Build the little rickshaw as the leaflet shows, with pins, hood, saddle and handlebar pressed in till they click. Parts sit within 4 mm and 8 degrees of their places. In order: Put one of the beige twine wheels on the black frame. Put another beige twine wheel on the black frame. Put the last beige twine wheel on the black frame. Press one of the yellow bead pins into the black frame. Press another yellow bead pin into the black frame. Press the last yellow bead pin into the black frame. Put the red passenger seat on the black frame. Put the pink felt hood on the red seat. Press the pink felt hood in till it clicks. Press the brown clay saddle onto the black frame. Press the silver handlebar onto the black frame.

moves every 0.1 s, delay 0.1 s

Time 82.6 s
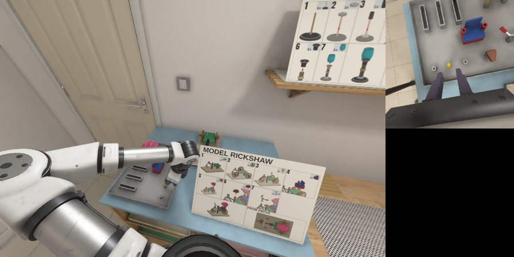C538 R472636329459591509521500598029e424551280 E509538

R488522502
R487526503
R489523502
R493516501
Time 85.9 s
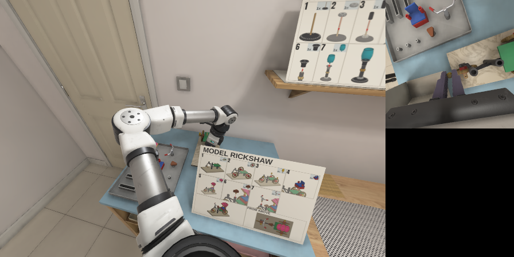C538 R516625363463593500532512594011e461553321 E509538

R518514513509504500500
R506515507505503500500
R500510503
hold
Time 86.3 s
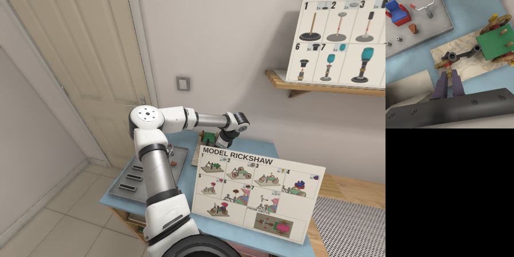C538 R524630368462591515538500593011e467554325 E509538

hold
hold
R495501501
R491503502
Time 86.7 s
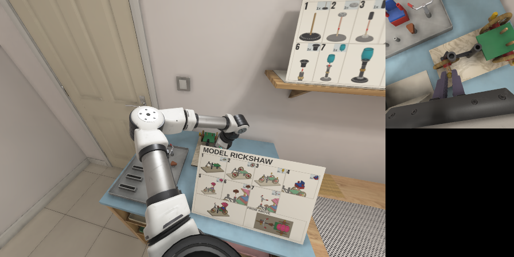C538 R524631368462591516538500592011e467555325 E509538

R491506501
R495508501
R498508500500500501500
R499508500
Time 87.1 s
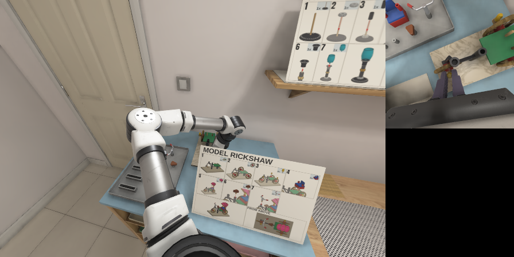C538 R521634369462591516538500592011e465555324 E509538

R500509500
R500511500
R500512500
R500512500
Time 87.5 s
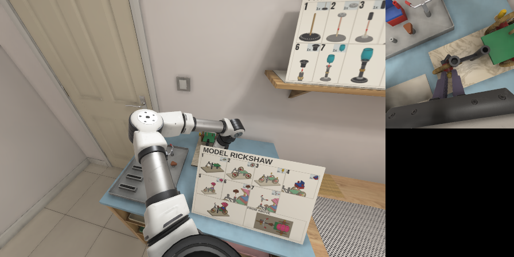C538 R521637369461591516538500592011e466557325 E509538

hold
hold
R499503500
R499500500
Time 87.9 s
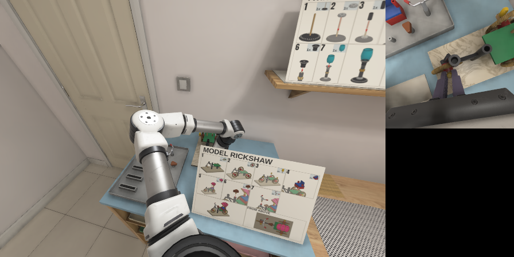C538 R521638369461590517538500592011e466558326 E509538

R499499500
hold
hold
R500499500500500500510
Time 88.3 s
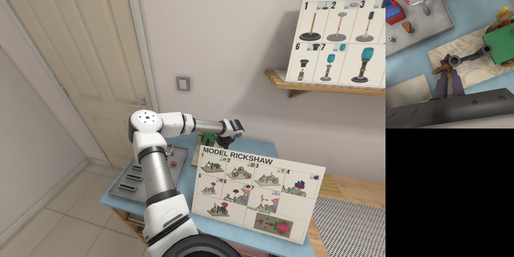C538 R521638369461591516538500592011e465558325 E509538

R500499500500500500508
hold
hold
hold
R500500500
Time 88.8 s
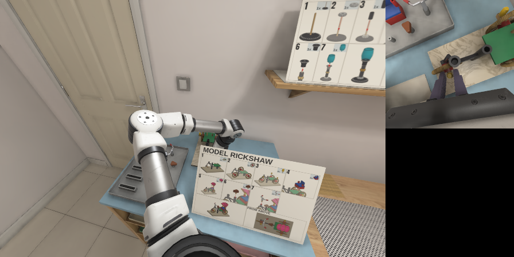C538 R521638369462591516538500592019e465558325 E509538

hold
hold
R503494499500500500540
R506485497500500500540
